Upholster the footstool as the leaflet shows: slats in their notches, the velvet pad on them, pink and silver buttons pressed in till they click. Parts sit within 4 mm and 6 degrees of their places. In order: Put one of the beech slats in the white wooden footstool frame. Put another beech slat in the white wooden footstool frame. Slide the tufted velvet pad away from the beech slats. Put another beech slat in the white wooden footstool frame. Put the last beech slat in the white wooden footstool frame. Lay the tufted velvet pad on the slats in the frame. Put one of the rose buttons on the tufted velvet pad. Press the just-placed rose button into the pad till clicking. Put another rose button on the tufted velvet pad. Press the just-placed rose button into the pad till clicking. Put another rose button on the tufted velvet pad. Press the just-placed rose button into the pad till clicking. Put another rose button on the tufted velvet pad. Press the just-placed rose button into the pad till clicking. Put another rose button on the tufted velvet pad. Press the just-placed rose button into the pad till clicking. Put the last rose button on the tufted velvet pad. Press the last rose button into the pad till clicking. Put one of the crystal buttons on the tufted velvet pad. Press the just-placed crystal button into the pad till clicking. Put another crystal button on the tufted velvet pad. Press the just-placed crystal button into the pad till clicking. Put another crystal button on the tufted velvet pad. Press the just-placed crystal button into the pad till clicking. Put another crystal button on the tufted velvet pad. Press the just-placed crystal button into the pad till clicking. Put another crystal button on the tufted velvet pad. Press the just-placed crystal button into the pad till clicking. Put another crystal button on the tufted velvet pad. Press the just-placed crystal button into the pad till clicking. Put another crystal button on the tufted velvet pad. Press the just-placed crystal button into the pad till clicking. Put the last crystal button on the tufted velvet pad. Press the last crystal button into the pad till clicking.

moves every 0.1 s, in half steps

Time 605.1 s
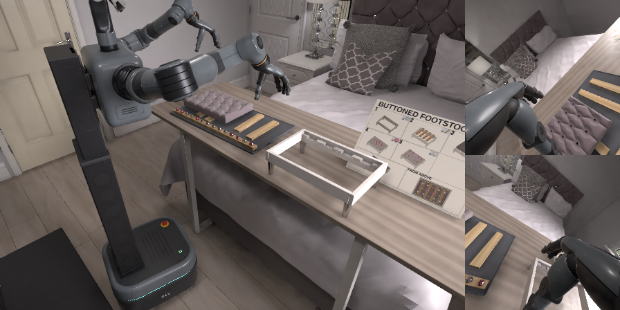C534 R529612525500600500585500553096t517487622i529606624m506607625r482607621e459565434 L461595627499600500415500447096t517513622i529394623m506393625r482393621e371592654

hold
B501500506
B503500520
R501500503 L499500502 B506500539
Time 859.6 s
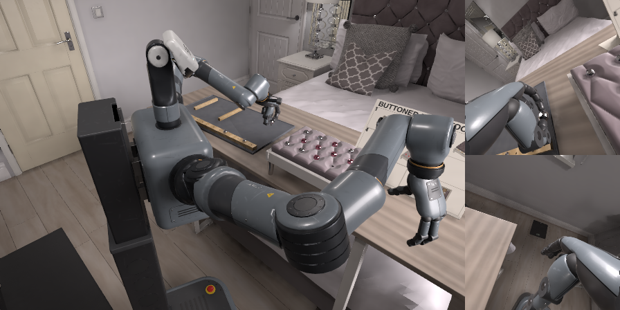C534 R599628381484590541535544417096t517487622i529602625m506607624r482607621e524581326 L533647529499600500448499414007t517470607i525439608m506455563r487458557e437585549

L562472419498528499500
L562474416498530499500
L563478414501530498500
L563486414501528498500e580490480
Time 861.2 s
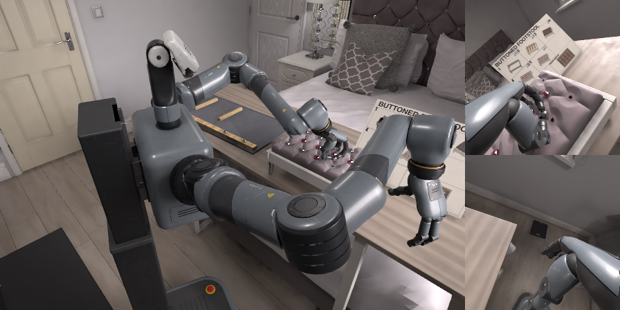C534 R599628381484590541535544417096t517487622i529602625m506607624r482607621e524581326 L578648466499600500412499453007t517470607i525439608m506455563r487458557e496586523

hold
hold
hold
L501502498
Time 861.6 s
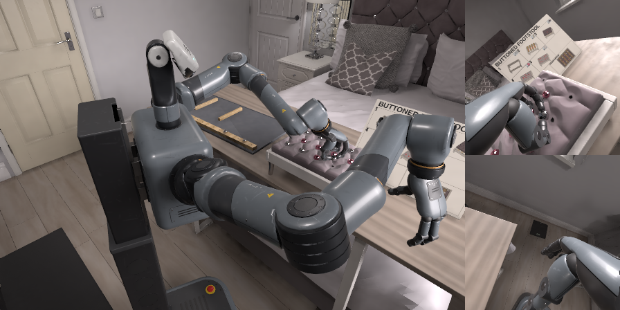C534 R599628381484590541535544417096t517487622i529602625m506607624r482607621e524581326 L579649466500600500412500453007t517470607i525439608m506455563r487458557e496587523

L501506498
L502508497
L502510497501502498500
L501510498
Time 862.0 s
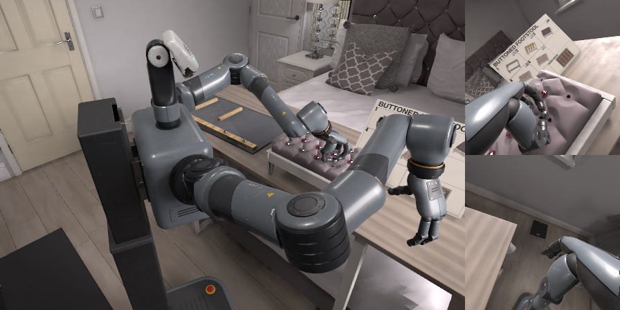C534 R599628381484590541535544417096t517487622i529602625m506607624r482607621e524581326 L579651466500600500411500454007t517470607i525439608m506455563r487458557e496587522

L500510500
L499508502
L499508502
L500508500
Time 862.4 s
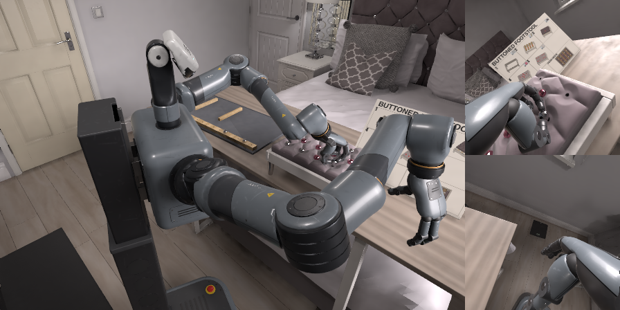C534 R599628381484590541535544417096t517487622i529602625m506607624r482607621e524581326 L579652466500600500411500454007t517470607i525439608m506455563r487458557e497588523

L500508500
L500506500
L500506500
hold
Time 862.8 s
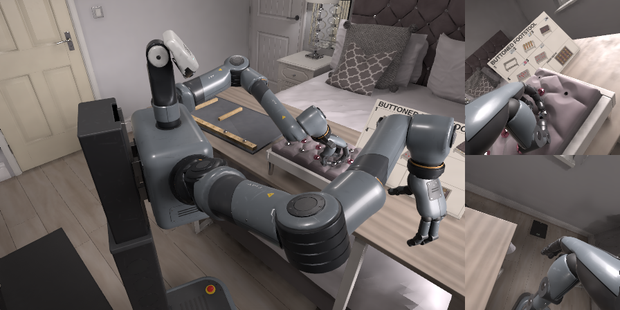C534 R599628381484590541535544417096t517487622i529602625m506607624r482607621e524581326 L579654466500600500411500454007t517470607i525439608m506455563r487458557e497589522

hold
Lt502494498r500499499
Lt501497499i500503498
L500500500t499500500i500500501r500501500
L500502500t500501500i500499500r500501501
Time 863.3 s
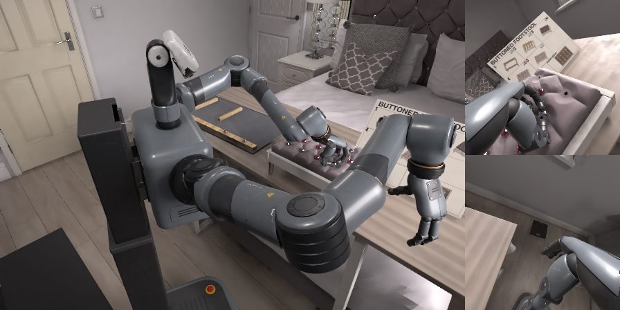C534 R599628381484590541535544417096t517487622i529602625m506607624r482607621e524581326 L579654466500600500411500454007t517470607i525438608m506455563r486457556e497589522

Lt500502500i500498500
Lt500503500i500498499
L497498501t500504501i500497500
L497488501t500503500i500496500m500500501r500500501
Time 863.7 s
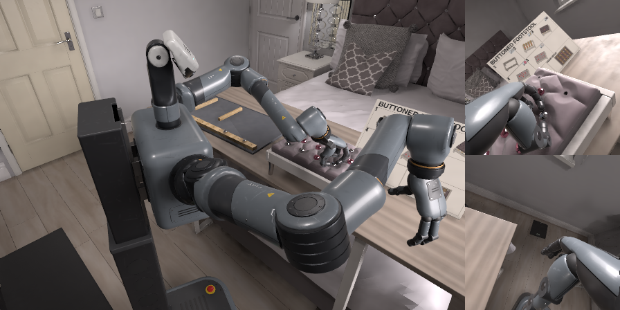C534 R599628381484590541535544417096t517487622i529602625m506607624r482607621e524581326 L579654466500600500411500454012t517474607i526435609m506455563r487458557e497590523

L502480501m500501506r500501505
L510482507m500500506r500501505
L518490512m500500506r500501506
L523498512m500500506r500501505
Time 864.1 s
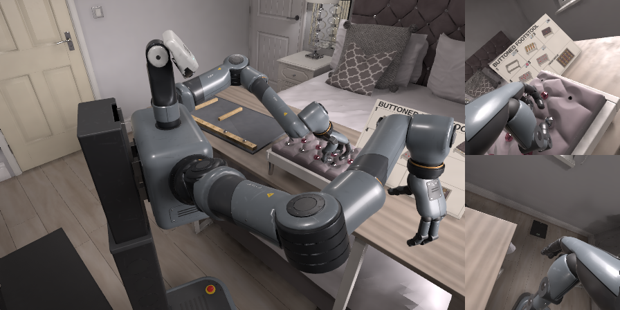C534 R599628381484590541535544417096t517487622i529602625m506607624r482607621e524581326 L581651467500600500411500454015t517475607i526432609m506456569r487459563e497589522

L521506511
L513516506502500501500m500500503r500500502
L503522502m500500502e506506494
L497520501t501500501m500500501e501500498
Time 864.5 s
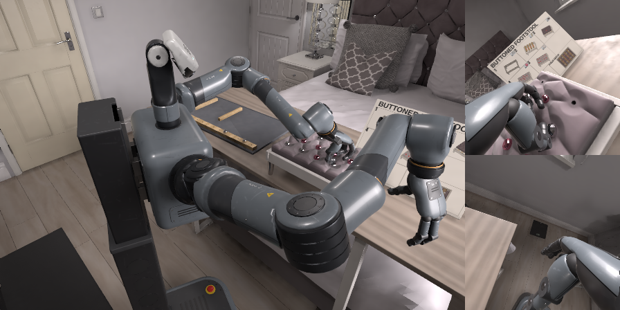C534 R598628381484590541535544417096t517487622i529602625m506607624r482607621e524581326 L584652468500600500411500454014t516475606i526432609m506456574r487460566e498590521

L499518502
hold
Lt501502503
L503514502
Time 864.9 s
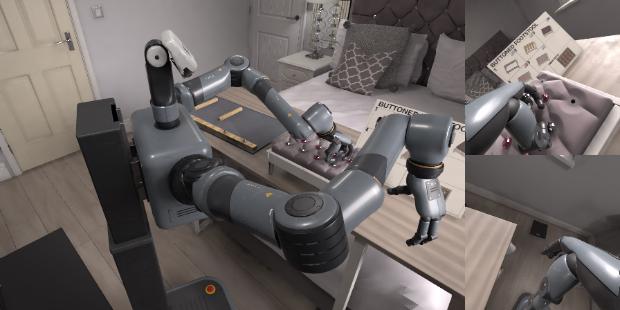C534 R598628381484590541535544417096t517487622i529602625m506607624r482607621e524581326 L584652468500600500411500454013t517474606i526432609m506456575r487460566e498589521

L502496504t501503504
L497476508
L480458527
L457454548500498500500t500500499
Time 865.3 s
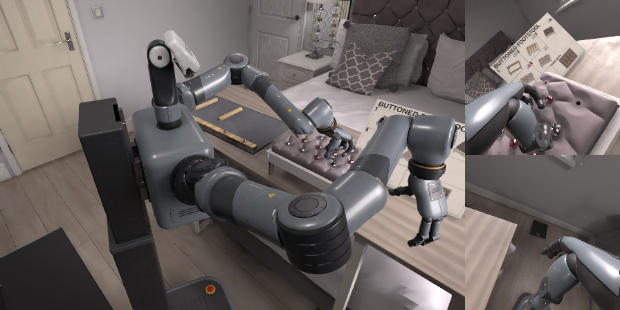C534 R599629381484590541535544417096t517487622i529602625m506607624r482607621e524581326 L583648471499600501411500454016t518477609i526432609m506456575r487460566e495587524

L439468568498492499500t500499498
L432486580500488500500e431486558
L431498584500482500500e428486553
L432502582499478502500e427490546
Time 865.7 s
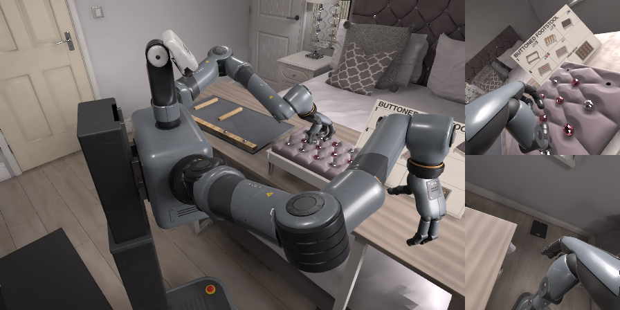C534 R599628381484590541535544417096t517487622i529602625m506607624r482607621e524581326 L568643488501600500416501446015t518476608i526432609m506456575r487460566e480584537

L431504581501476503500e425494542
L430504583501474503500e427498536
L430508583499470502500e426500530
L431510584499470502500
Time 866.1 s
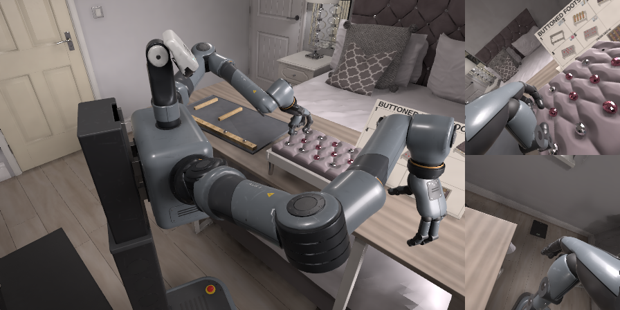C534 R599628381484590541535544417096t517487622i529602625m506607624r482607621e524581326 L553644506500600500428500431015t518476607i526432609m506456575r487460566e463583545

L431516584501470503500
L432520582502468501500
L433524581500468500500
L431526581499470502500
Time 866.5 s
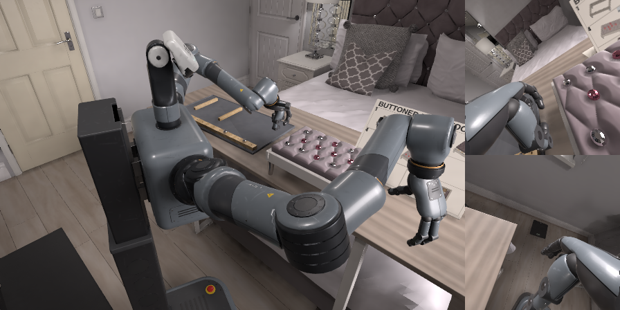C534 R599628381484590541535544417096t517487622i529602625m506607624r482607621e524581326 L538648524500600500446500416015t518476607i526432609m506456575r487460566e446585549

L431526581501470503500
L432526580502468501500
L432526580500470500500
L430526579500472500500
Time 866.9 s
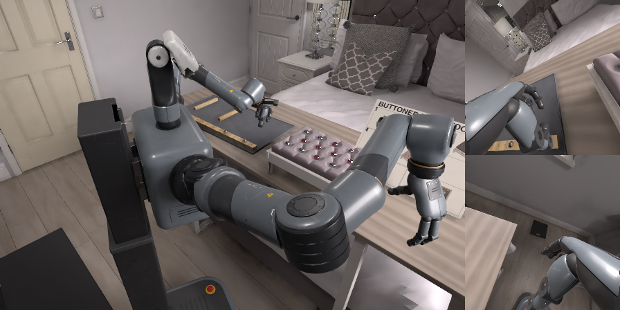C534 R599628381484590541535544417096t517487622i529602625m506607624r482607621e524581326 L523654542500600500467500406015t518476607i526432609m506456575r487460566e430587549

L431526577502472501500
L427528576501474503500
L424526573499476502500
L420526568500476500500
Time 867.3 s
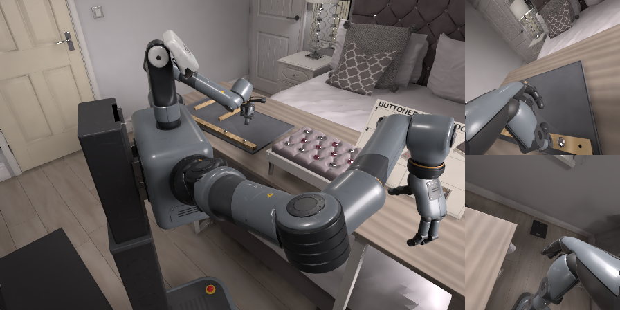C534 R599628381484590541535544417096t517487622i529602625m506607624r482607621e524581326 L507660559500600499487499401015t518476607i526432609m506456575r487460566e416587546

L416528560502480501500
L411528549502484501500
L407532537500490500500e432496461
L413534524e436498459
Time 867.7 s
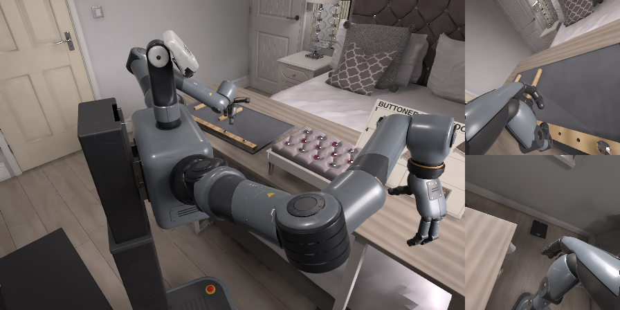C534 R599628381484590541535544417096t517487622i529602625m506607624r482607621e524581326 L488667570499600499499499400015t518476607i526432609m506456575r487460566e402586538

L440540511
L466546504
L490530501
L500512500
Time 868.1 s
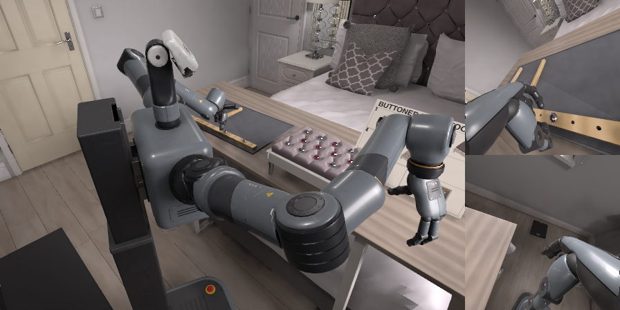C534 R599628381484590541535544417096t517487622i529602625m506607624r482607621e524581326 L479675572500600499499499400015t518476607i526432609m506456575r487460566e398585535

L500502500
hold
hold
hold
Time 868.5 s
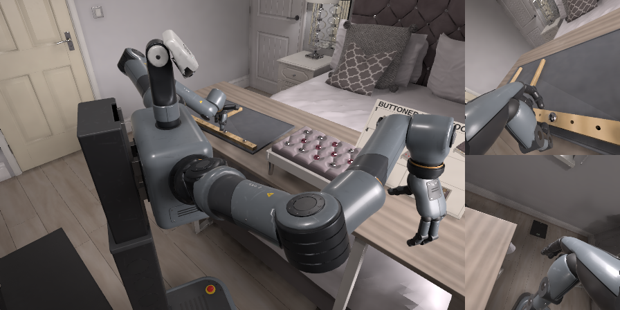C534 R599628381484590541535544417096t517487622i529602625m506607624r482607621e524581326 L479675572500600499499499400015t518476607i526432609m506456575r487460566e399585536

L507516504
L510530507
L507532504
L502526501500502500500
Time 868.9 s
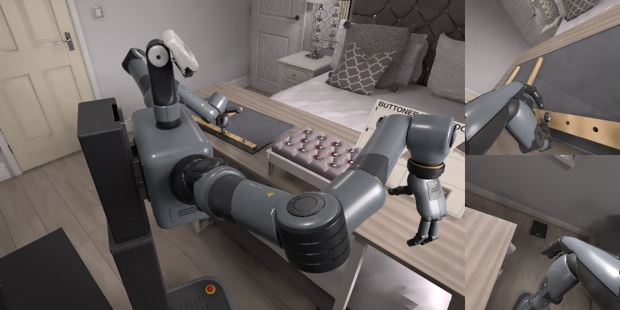C534 R599628381484590541535544417096t517487622i529602625m506607624r482607621e524581326 L481680573500600499499499400015t518476607i526432609m506456575r487460566e402586538

L498522499
L498516499
L500508500
hold
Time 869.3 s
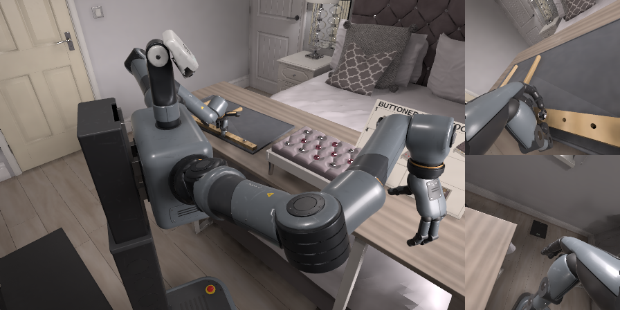C534 R599628381484590541535544417096t517487622i529602625m506607624r482607621e524581326 L481683573500600500498500400015t518476607i526433608m506456575r487460566e404586540

Li500499501
Lt499500501
Lt500498501i500502501
Lt500495500i500504500
L500504500i500505500
Li500505500
Lt500498500i500499500
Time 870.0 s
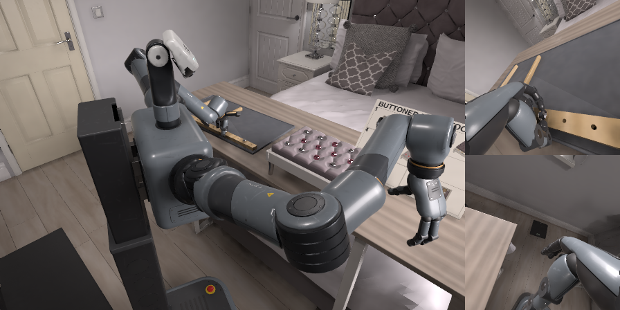C534 R599628381484590541535544417096t517487622i529602625m506607624r482607621e524581326 L481683573500600500499500400009t518472607i526436609m506456575r487460566e404586540

hold
Lt500501499i500502499
Lt500499499i499506498m500500497r500500498
L500500500t500496498i499509497r500500497
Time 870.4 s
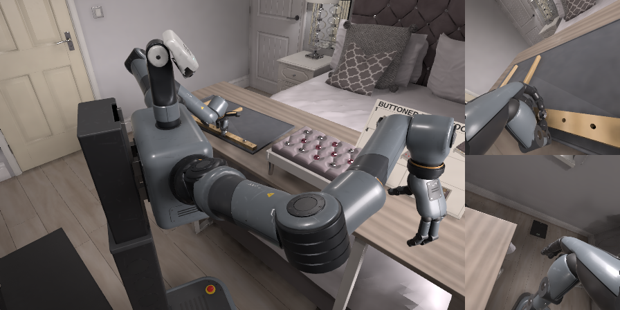C534 R599628381484590541535544417096t517487622i529602625m506607624r482607621e524581326 L481683573500600500498500400008t518471607i525437608m506456574r487460566e404587540

L500486500i500506498m500500497
L503468499t501495499i500505499m500500497r500500497
L515450495t501497500i500502500m500500497r500500497
L533438493t501498500m500500497
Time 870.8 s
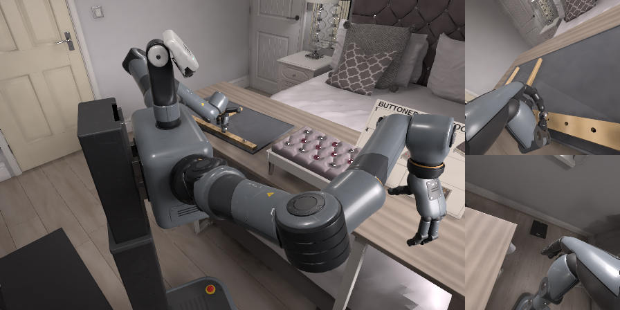C534 R599628381484590541535544417096t517487622i529602625m506607624r482607621e524581326 L482679573500600499498499400007t517470607i525438608m506456570r487460562e402586538

L560442481m500500497r500500497
L580452468m500500497r500499498
L587458458500506500500t501497499i500504499
L586462451500514500500t501496499r500499499
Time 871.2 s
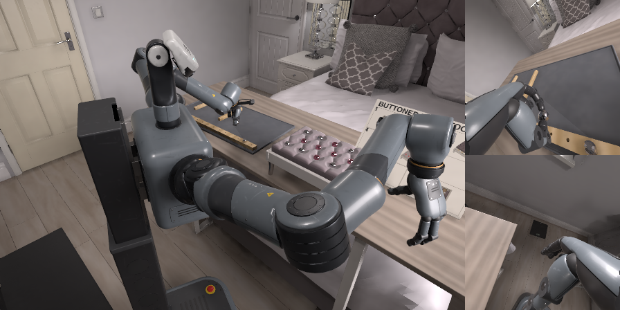C534 R599628381484590541535544417096t517487622i529602625m506607624r482607621e524581326 L498666566500600499496499400007t517471607i525438609m506456566r487459559e410587543

L582464443500518500500t501495498i500505498m500499498r500499498
L580464442500518500500t501496499i500503499
L579464441498520499500i500504498
L580466440498522499500i500503499
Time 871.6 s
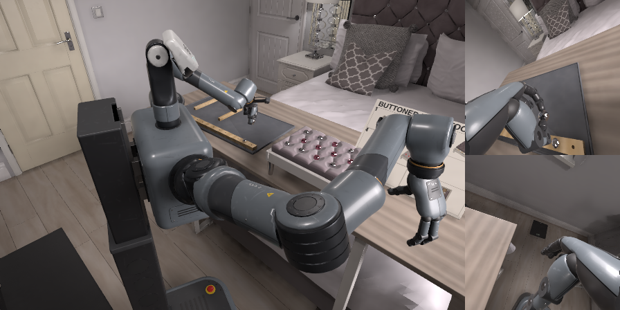C534 R599628381484590541535544417096t517487622i529602625m506607624r482607621e524581326 L515658553500600499482499402007t517471607i525439609m506455564r487458557e424587548

L580466440500524500500i500504498m500500501e570490510
L581466438501524498500i500503499r500500501e573486505
L580466440501524498500
L578466438500526500500
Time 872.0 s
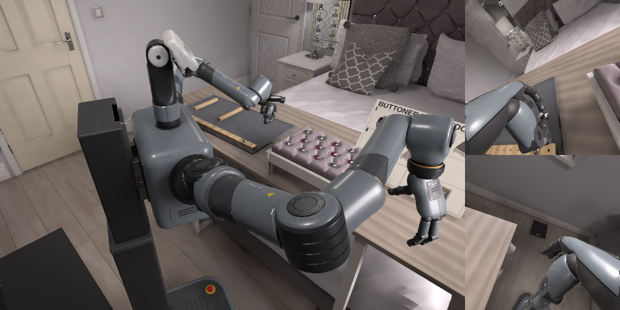C534 R599628381484590541535544417096t517487622i529602625m506607624r482607621e524581326 L533651539500600500464500407007t517471607i525439609m506455565r487458558e440585550

L578466438500528500500
L580468440498528499500
L581472438499528497500e570488484
L581478438501528498500i500504498
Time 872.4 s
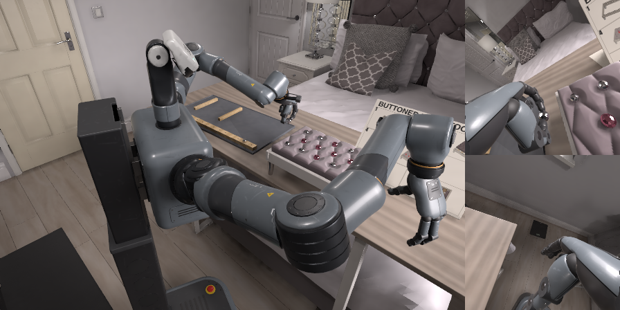C534 R599628381484590541535544417096t517487622i529602625m506607624r482607621e524581326 L550644526499600499445499416007t517471607i525438609m506455565r487458558e456583547

L582484436501528498500t501495498i500505497m500500499r500500499
L583492435501528498500t501494498i500506497r500499499
L582496436501526498500
L582496436499526497500t501493497i499507497m500500499e568502465
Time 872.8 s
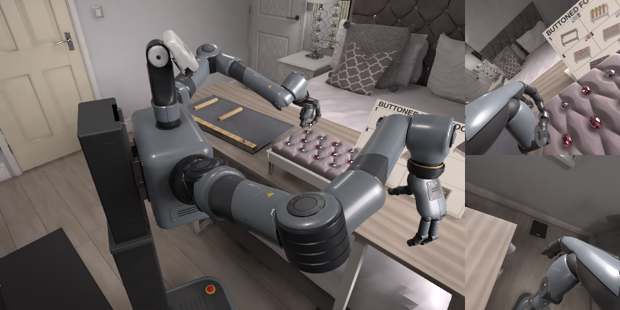C534 R599628381484590541535544417096t517487622i529602625m506607624r482607621e524581326 L566642513499600500431500428007t517470607i525439609m506455565r486457557e473584541

L582498436499526497500t501492497r500500499
L582498436501524498500
L582500436501522498500
L582500436499522497500i499508496e565510444
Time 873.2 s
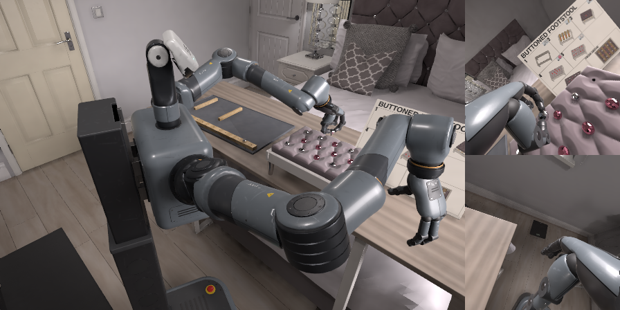C534 R599628381484590541535544417096t517487622i529602625m506607624r482607621e524581326 L587641497499600500417500444006t516470607i525439609m506455564r486457556e488586531

L583502437499520497500
L582502439501516498500
L580508440
L572516444
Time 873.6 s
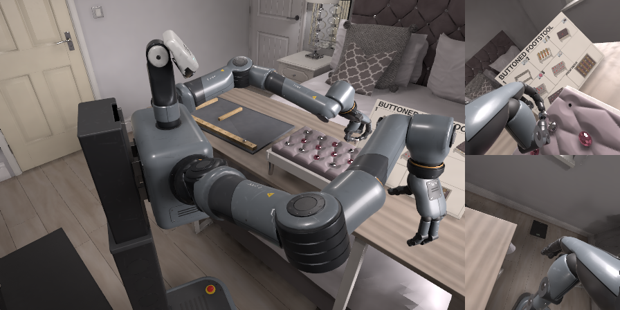C534 R599628381484590541535544417096t517487622i529602625m506607624r482607621e524581326 L605642483499600500411499454006t516470607i525439609m506455564r486457556e502590515

L549528460
L525538483500500496500e517516470
L508528498e505508492
L501508503
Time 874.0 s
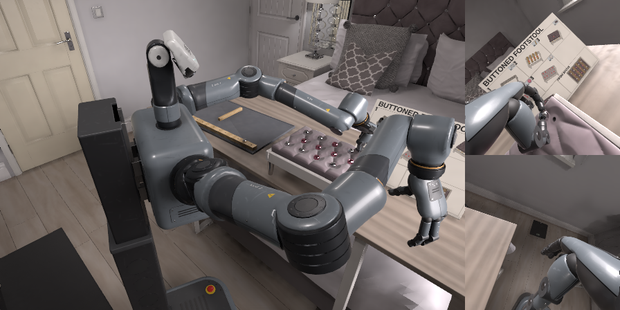C534 R599628381484590541535544417096t517487622i529602625m506607624r482607621e524581326 L612648477500600500411500454006t516470607i525439609m506455564r486457556e507594506

hold
hold
L500502500
hold
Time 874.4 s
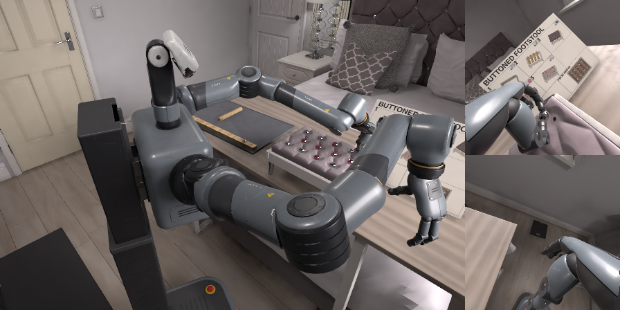C534 R599628381484590541535544417096t517487622i529602625m506607624r482607621e524581326 L612649477501600500411501454006t516470607i525439609m506455564r486457556e507594506

hold
hold
hold
L499498502
hold
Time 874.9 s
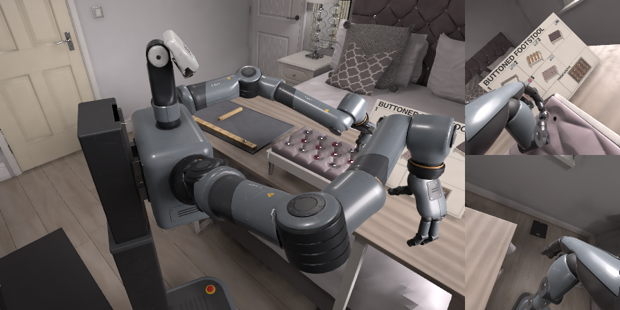C534 R599628381484590541535544417096t517487622i529602625m506607624r482607621e524581326 L612649477501600500411501454006t516470607i525439609m506455564r486457556e507594506

Lt503492497
hold
hold
L499502497t502494498i499507497
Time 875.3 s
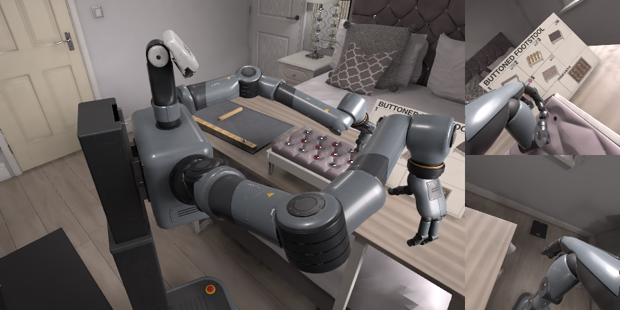C534 R599628381484590541535544417096t517487622i529602625m506607624r482607621e524581326 L612649477501600500411501454007t517470607i525439609m506455564r486457556e507594506

L502502494t502496499i500505498
L504504491499500502500t502497499i500504498r500500501
L505504489m500500501
L504504491r500501502
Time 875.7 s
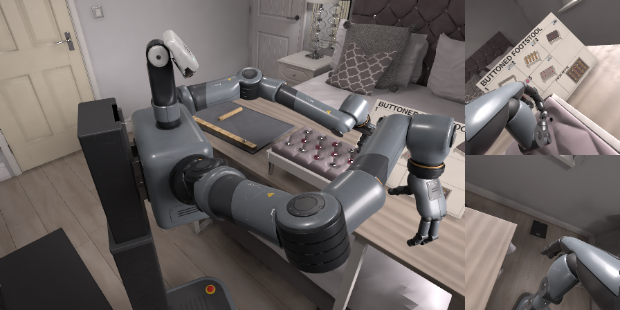C534 R599628381484590541535544417096t517487622i529602625m506607624r482607621e524581326 L613650475500600500411500454007t518471607i525439609m506455564r486457557e508595504

L502506494m500500502
L500508500
L499508502
L500508500
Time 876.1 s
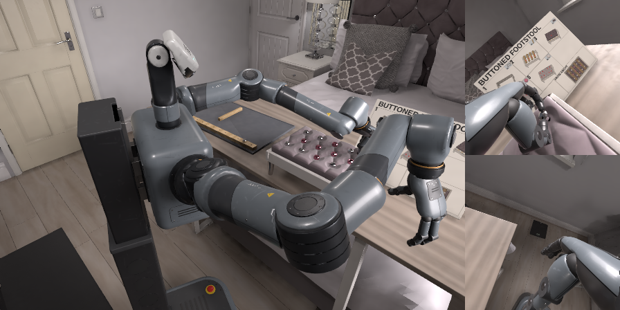C534 R599628381484590541535544417096t517487622i529602625m506607624r482607621e524581326 L613651475500600500411500454007t518471607i525439609m506455566r487458558e508596504

L500506500
L500506500
L498508499
L498508499
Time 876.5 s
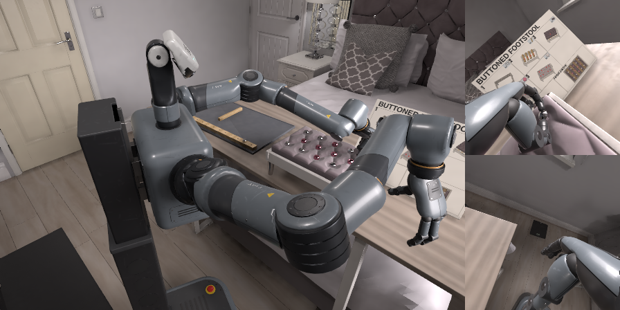C534 R599628381484590541535544417096t517487622i529602625m506607624r482607621e524581326 L613653475500600500411500454007t518471607i525439609m506455566r487458558e508596504

L500504500
hold
hold
hold
